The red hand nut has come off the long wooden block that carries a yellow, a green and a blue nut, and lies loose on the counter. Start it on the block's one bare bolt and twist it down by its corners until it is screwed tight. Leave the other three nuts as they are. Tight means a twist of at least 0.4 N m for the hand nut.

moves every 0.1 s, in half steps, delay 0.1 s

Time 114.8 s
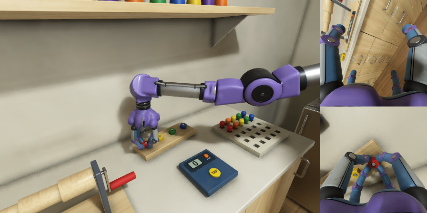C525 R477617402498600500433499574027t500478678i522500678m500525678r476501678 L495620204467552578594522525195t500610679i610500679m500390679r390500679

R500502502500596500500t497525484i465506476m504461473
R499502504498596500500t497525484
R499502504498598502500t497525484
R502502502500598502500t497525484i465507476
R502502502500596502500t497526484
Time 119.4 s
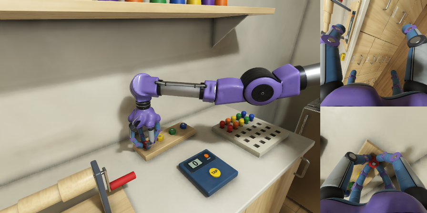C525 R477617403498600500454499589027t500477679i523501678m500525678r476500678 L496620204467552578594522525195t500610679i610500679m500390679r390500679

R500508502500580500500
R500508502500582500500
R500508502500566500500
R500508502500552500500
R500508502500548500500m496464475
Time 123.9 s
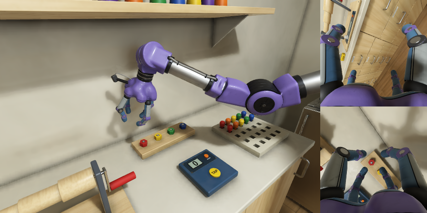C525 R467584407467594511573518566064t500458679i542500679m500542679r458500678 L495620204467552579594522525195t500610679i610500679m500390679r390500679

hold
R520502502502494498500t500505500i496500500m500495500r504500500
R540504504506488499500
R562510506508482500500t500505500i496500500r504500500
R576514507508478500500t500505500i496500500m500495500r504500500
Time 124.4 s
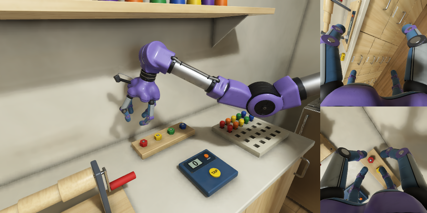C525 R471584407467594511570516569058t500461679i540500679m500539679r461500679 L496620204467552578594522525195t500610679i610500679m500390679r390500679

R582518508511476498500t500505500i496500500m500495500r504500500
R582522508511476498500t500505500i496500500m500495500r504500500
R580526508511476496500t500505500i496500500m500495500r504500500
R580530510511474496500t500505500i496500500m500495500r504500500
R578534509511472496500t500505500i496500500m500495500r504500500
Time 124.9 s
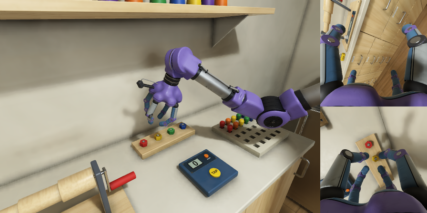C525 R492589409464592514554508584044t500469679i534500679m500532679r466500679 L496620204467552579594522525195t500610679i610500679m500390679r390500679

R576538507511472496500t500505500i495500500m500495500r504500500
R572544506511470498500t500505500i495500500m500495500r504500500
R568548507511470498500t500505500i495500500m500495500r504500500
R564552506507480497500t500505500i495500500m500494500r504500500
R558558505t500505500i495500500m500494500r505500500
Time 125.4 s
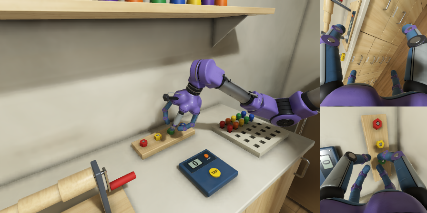C525 R512600410461591515530497595029t500477679i528500679m500525679r472500679 L496620204467552579594522525195t500610679i610500679m500390679r390500679

R550568506t500505500i495500500m500494500r505500500
R538572505t500505500i495500500m500494500r505500500
R518568503t500505500i495500500m500494500r505500500
R498558502t500505500i495500500m500494499r505500500
R480540500t500506500i495500500m500493499r505500500
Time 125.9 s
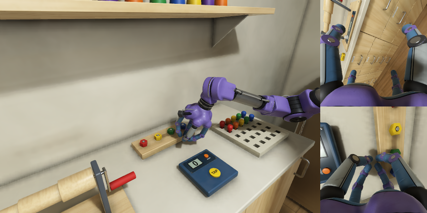C525 R523617412462591515526496596013t500484679i521500679m500517680r478500679 L496620204467552579594522525195t500610679i610500679m500390679r390500679

R468524498t500506500i494500500m500494500r505500500
R465510499t500506500i494500500m500495500r505500500
R469504500t500505500i494500500m500494500r506500500
R469500500i493500499r506500499
R463500501i494501500m501496499r507500499
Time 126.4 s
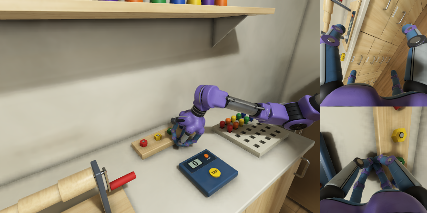C525 R516623411462592514526496596000t500491680i513499679m499510680r484500680 L496620204467552578594522525195t500610679i610500679m500390679r390500679

R462500499t500503498i493500499r508500499
R464500499t500503498i494501498r509500498
R463500501t500504497i494501497m501494497r506500497
R463500501t500505497i494502496r506501496
R469500500t500505497m500493496r506501495
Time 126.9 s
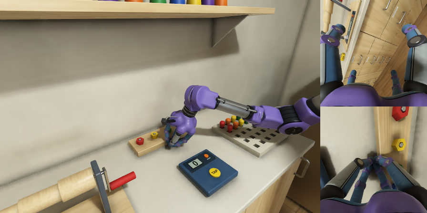C525 R506623411462592514526496596000t500490681i512499681m500510681r487499682 L496620204467553578594522525195t500610679i610500679m500390679r390500679

R478500500t500506496i492502495m500492495r508501495
hold
Ri493502496
Rt500505497
hold
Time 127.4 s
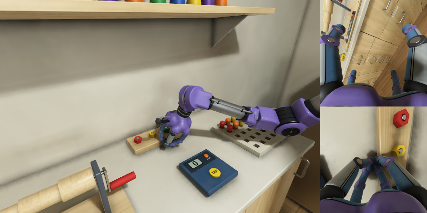C525 R501623411462591514526496596000t500491680i512500680m499509680r487499680 L495620204467552578594522525195t500610679i610500679m500390679r390500679

R500498500i494502496m500493496r507500496
R506488491502500502500t500497499i501503498m500501498r500500498
R514472482501500506500t500483500i515503499m499517500r488501499
R519448475500498508500t500474499i523502499m499523500r479501499
R519426475500498510500i522501500m500524500
R518414479498500510500i514499500
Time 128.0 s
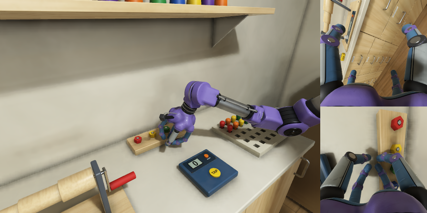C525 R504615407457589515526497597033t500471679i527502679m499524679r474500679 L495620204467552579594522525195t500610679i610500679m500390679r390500679

R517410485498500508500i505499500
R514410491501498506500
R511412494501498506500
R509426498499500506500
R506448499i499499500
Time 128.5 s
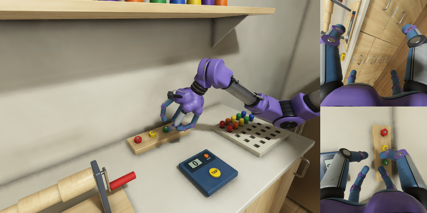C525 R508591404450585515525498597051t500464678i536501679m499535679r465500679 L496620204467552579594522525195t500610679i610500679m500390679r390500679

R502472500t500501500m501500500
R500492500500500500500
hold
R500500500
hold
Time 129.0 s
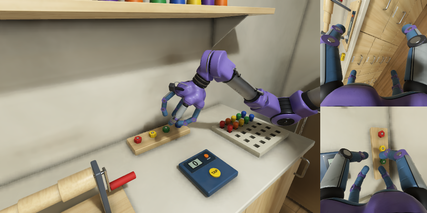C525 R508586404449585515526499597050t500465678i535500679m500535679r465500679 L495620204467552578594522525195t500610679i610500679m500390679r390500679

hold
hold
hold
hold
hold
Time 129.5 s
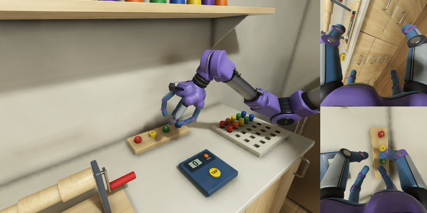C525 R508586404449585515526499597050t500465678i535500679m500535679r465500679 L495620204467552578594522525195t500610679i610500679m500390679r390500679

hold
hold
hold
hold
hold
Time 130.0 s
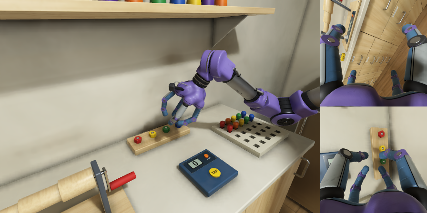C525 R508586404449585515526499597050t500465678i535500679m500535679r465500679 L495620204467552578594522525195t500610679i610500679m500390679r390500679

done
